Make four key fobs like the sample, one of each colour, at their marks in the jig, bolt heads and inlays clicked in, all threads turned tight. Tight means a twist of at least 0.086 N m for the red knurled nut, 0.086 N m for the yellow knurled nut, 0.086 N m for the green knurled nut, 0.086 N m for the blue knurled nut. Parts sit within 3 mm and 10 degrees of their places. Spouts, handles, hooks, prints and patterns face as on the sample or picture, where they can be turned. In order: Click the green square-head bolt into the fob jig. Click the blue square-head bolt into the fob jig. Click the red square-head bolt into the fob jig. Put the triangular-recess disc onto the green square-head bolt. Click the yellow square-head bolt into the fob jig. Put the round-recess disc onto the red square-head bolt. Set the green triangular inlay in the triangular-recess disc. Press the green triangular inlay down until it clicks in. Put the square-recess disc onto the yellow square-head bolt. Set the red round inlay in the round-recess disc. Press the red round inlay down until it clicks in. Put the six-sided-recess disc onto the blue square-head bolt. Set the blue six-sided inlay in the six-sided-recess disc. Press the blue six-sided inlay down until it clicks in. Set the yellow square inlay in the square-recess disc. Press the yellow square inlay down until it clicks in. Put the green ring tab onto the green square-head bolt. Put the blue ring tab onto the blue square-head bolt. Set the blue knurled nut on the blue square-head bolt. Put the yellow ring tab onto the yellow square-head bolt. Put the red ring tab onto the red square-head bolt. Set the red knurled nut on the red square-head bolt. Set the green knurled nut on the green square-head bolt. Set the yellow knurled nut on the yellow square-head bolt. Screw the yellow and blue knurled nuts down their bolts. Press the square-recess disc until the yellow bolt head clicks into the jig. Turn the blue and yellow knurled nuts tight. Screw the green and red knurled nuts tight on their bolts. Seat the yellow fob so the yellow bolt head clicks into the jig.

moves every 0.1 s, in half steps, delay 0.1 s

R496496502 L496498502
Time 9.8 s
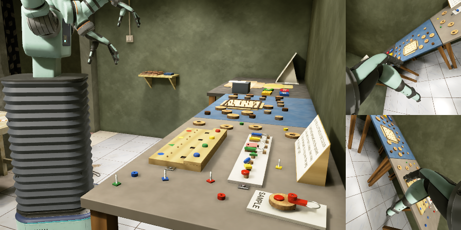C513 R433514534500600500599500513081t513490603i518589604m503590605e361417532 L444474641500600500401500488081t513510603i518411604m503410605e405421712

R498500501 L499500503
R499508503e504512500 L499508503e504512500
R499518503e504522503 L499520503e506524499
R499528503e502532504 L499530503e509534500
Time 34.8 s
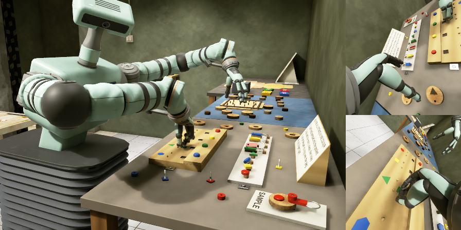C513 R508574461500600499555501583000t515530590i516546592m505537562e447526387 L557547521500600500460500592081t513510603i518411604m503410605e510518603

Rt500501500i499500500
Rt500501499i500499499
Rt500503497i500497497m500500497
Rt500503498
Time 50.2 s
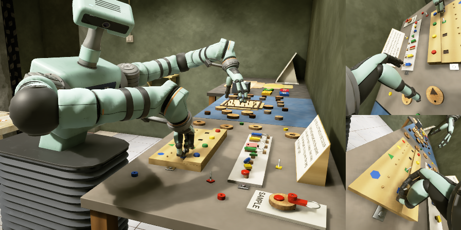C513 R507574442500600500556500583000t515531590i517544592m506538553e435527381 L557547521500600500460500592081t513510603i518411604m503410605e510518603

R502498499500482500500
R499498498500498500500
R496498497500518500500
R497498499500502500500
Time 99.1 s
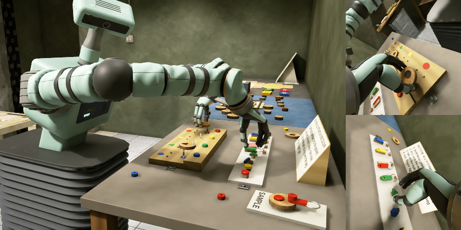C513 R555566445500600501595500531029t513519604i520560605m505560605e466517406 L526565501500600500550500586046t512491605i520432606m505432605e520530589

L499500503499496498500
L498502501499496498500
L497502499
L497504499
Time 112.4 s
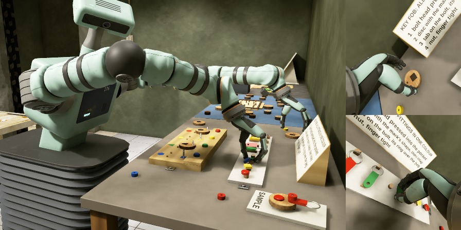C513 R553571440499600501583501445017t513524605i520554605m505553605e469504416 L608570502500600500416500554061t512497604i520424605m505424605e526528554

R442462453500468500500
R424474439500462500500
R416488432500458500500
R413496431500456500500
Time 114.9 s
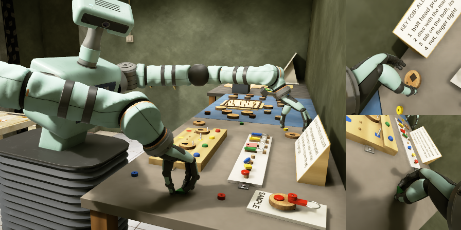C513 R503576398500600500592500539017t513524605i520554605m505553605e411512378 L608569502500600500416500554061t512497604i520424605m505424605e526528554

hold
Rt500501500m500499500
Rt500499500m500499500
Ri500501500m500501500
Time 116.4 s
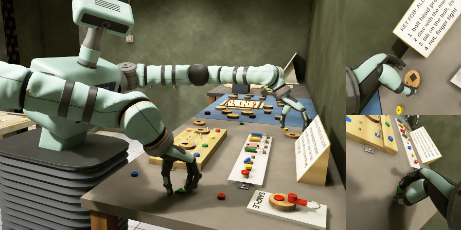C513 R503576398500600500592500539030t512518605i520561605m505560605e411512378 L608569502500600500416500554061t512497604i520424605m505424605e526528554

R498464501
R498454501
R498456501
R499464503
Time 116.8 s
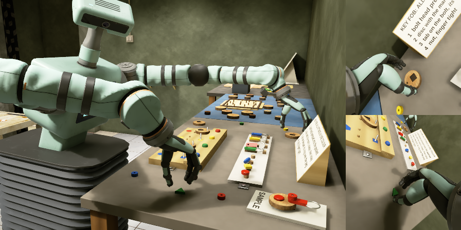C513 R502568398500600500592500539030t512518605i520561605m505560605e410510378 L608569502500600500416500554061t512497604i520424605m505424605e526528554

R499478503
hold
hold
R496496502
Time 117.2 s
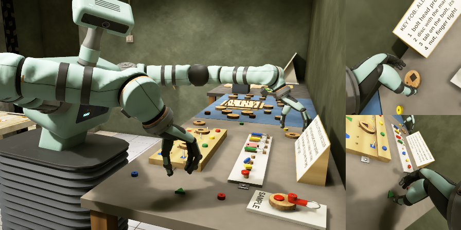C513 R503565398500600500592500539030t512518605i520561605m505560605e409510379 L608569502500600500416500554061t512497604i520424605m505424605e526528554

hold
Ri500501501
Rt500494501i499508502m499492495
Rt500484501i496518501m499480481
Rt500476499i496524498m499479468
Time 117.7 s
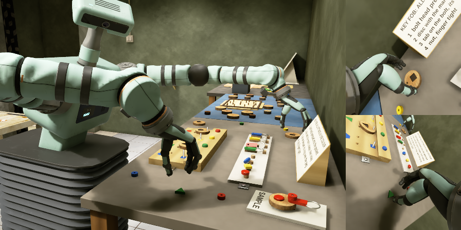C513 R502565398500600500592500539032t512516605i520563607m505558604e409510379 L608569502500600500416500554061t512497604i520424605m505424605e526528554

Rt501478498i497520497m499487468
Rm500495477
Rt500494498i496504498m501499490
Rm501499495
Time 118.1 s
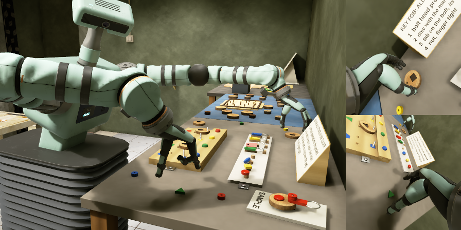C513 R502565398500600500592500539059t513491604i516588604m504537566e409510379 L608569502500600500416500554061t512497604i520424605m505424605e526528554

hold
hold
Rm500500499
hold
R500498504t500510501i500495500
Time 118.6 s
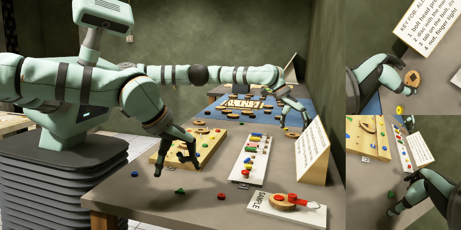C513 R502565398500600500592500539059t512490603i513586605m505537563e409510379 L608569502500600500416500554061t512497604i520424605m505424605e526528554

R503502510495504498500t500516501i500489500
R502506513487510495500t500515501i500490500
R498506510476518492500t500513500i500494499
R497504508466524490500t500514500i500493499
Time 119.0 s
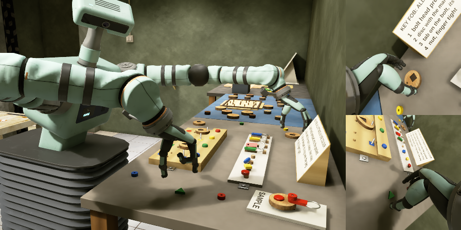C513 R503566399502600493594501534038t513505604i513574606m505537562e409510379 L608570502500600500416500554061t512497604i520424605m505424605e526528554

R498504510462528490500t500513500i500489500e522488505
R500506509460530491500t500510500i500489500
R502504508459530493500t500499500i500499500
R501506506458532496500t501500500i500498500m500500499
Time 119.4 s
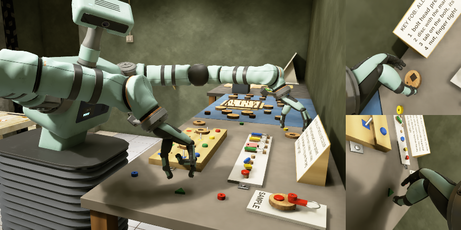C513 R503568400503592460599501510019t513518604i513564606m505537562e415507380 L608569502500600500416500554061t512497604i520424605m505424605e525528554

R501506506456532497500t500501500i500495500m500499500
R501506506458530500500t500501500i500497500m500500499
R501506506463528502500t500502500i500497500
R500504504470522503500t500500499m500500501
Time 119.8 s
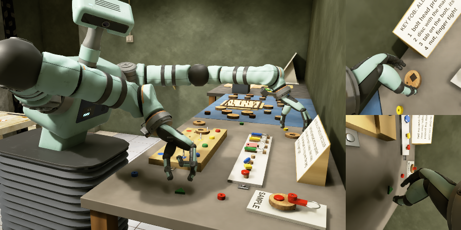C513 R503569400494577437600500490018t513518605i513561606m505536562e428507382 L608570502500600500416500554061t512497604i520424605m505424605e525528554

R500502504478516504500t500502500i500497500m500501500
R499500503486510503500t500501500m500500501
R498500501492504502500i500497499
R498498501t500501500i500499500
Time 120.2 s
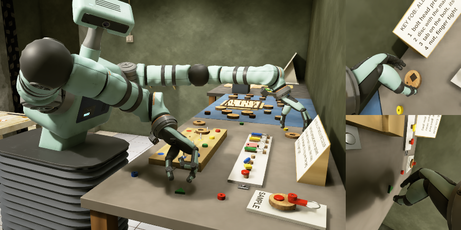C513 R503570400485567427598500480016t513519604i513559606m505537562e439507387 L608570502500600500416500554061t512497604i520424605m505424605e525528554

hold
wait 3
R497498499
Re503496501
hold
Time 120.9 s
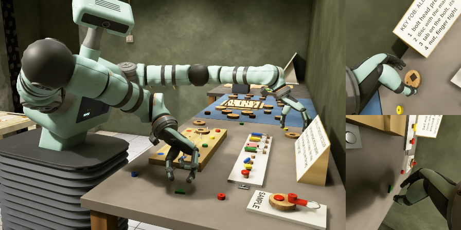C513 R503570400485567427598500480015t513520604i513558606m505536562e440507387 L608570502500600500416500554061t512497604i520424605m505424605e525528554

hold
hold
R496504502
R497512504
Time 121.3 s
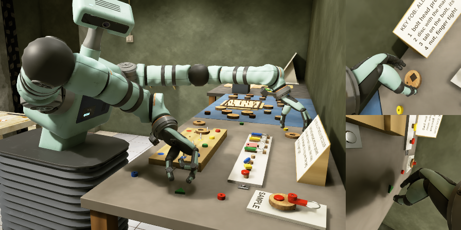C513 R503570400485567427598500480015t513520604i513558606m505536562e440507388 L608569502500600500416500554061t512497604i520424605m505424605e526528554

R499518503502500499500
R499522503
R497518504
R498512501
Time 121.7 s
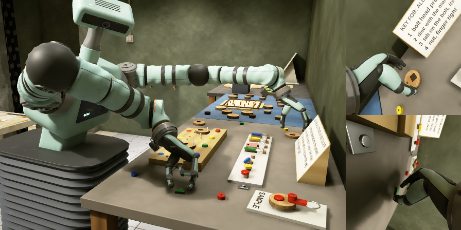C513 R503575400485567428598500480015t513520604i513558606m505536562e442509388 L608570502500600500416500554061t512497604i520424605m505424605e526528554

R498504501
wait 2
Rt500502500i500496499
Rt500504500i500494500
hold
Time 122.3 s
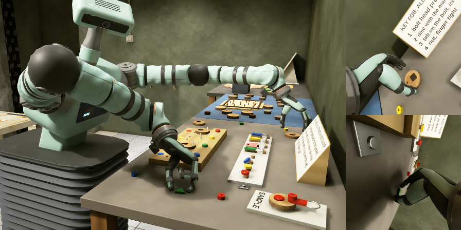C513 R503576400485567428598500480014t512520604i513558606m505536562e442510388 L608569502500600500416500554061t512497604i520424605m505424605e526528554

Rt500504500i500495500
Rt500504500i501493499
Rt500504500i501493499
Rt500504500i501494500
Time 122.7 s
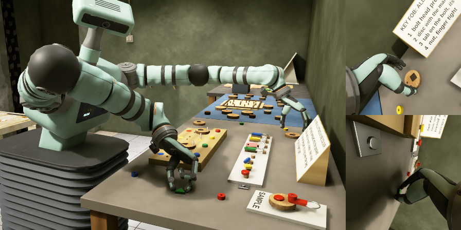C513 R503576400485567428598500480007t512525604i513552606m505536562e442510388 L608570502500600500416500554061t512497604i520424605m505424605e526528554

Rt500504500i500495500
Rt500504500i501494500
Rt500503500i501494499
Ri501495498m500500499
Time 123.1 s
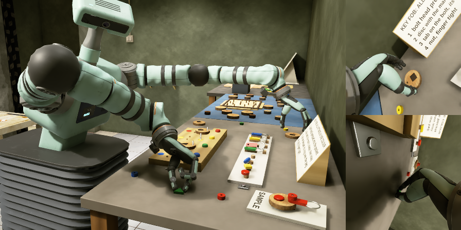C513 R503576400485567428598500480001t512528605i513548606m505536562e442510388 L608569502500600500416500554061t512497604i520424605m505424605e526528554

Rt501503499i501495498m500500498
Ri501495499
Rm500500498
Rt500501500
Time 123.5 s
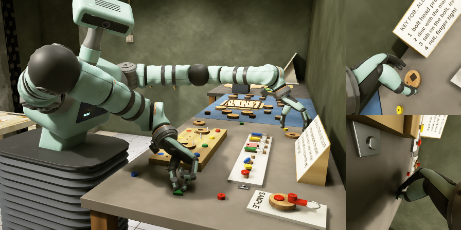C513 R503576400485567428598500480000t513531604i514544605m505536561e442510388 L608570502500600500416500554061t512497604i520424605m505424605e526528554

hold
Rt500502500
hold
Rt500498500i500502500
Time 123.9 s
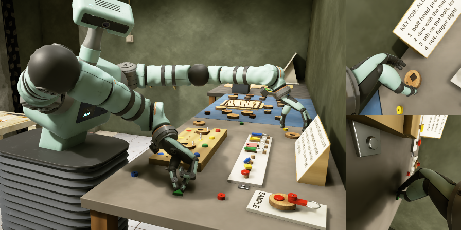C513 R503576400485567428598500480000t513532604i514543605m505536560e442510388 L608569502500600500416500554061t512497604i520424605m505424605e526528554

Rt500492500i499509500m500500502
Rt500489500i499515500m500500503
Rt500490500i499516499
Ri499514499
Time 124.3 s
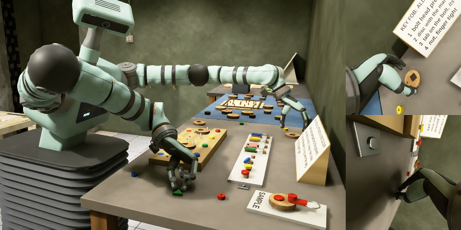C513 R503576400485567428598500480007t513524604i513551605m505536562e442510388 L608569502500600500416500554061t512497604i520424605m505424605e526528554

Ri499510499
hold
R498494501t500498501i500499501
R496484502i500496501
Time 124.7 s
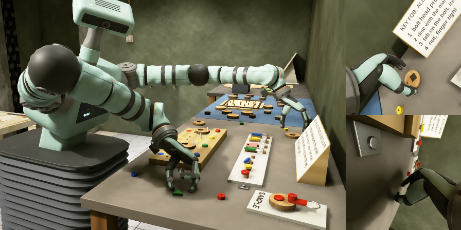C513 R503576400485567428598500480016t512521604i512563604m505536563e442510388 L608570502500600500416500554061t512497604i520424605m505424605e526528554

R496472502
R498458501t500501500
R498450501
R498456501
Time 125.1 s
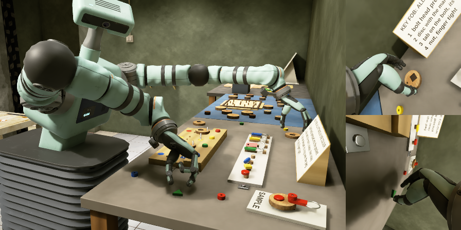C513 R503570400485567428598500480016t512519605i513559605m505536563e439506387 L608569502500600500416500554061t512497604i520424605m505424605e526528554

R498468501
R498484501
hold
hold
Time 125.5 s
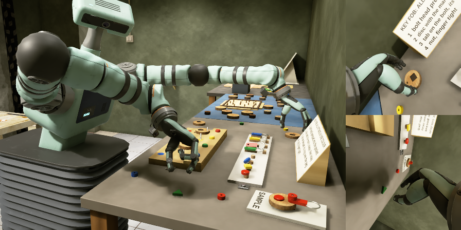C513 R503565400485567428598500480015t512520605i513559605m505536563e438504387 L608569502500600500416500554061t512497604i520424605m505424605e526528554

R493490495500498500500t500498500i500502500
R488488488500492500500
R485496487500480500500
R486506489500466500500
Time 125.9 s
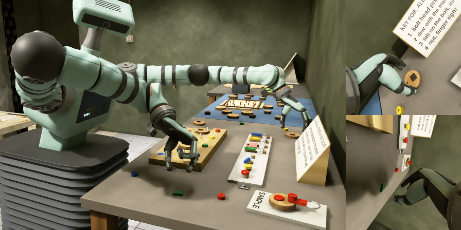C513 R502564398489568427599500485017t512519605i513560605m505536563e432505385 L608569502500600500416500554061t512497604i520424605m505424605e526528554

R488514493497460499500
R489518496499458498500
R492518497500460500500
R495516498500464500500
